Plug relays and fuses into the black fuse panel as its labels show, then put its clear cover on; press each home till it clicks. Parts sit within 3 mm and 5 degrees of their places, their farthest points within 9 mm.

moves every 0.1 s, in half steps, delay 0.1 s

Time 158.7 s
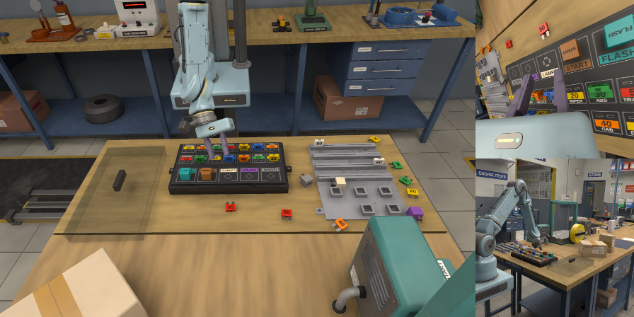C541 R480633403526573437410542512034e465523472

R552506470523506470500
R552508470523506470500
R552508468525508473500
R554508468527512475500
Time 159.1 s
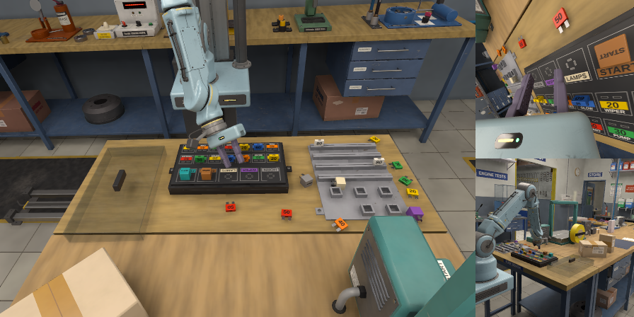C541 R491634396539577449422557526034e448530464

R552508468525514479500
R554508468524518481500
R554510468526522485500
R552510470523526492500
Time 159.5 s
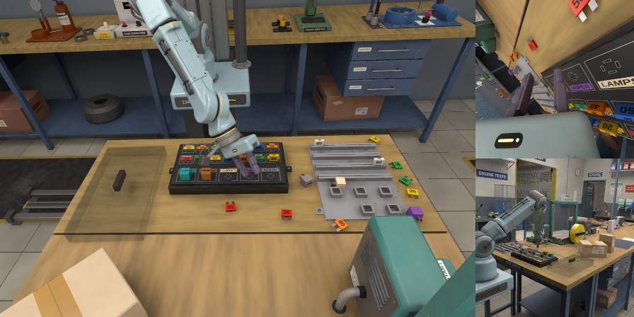C541 R502636389544580459435560547034e440541456

R554512470520528500500
R554514470515530508500
R554516468511534511500
R554516468504534517500
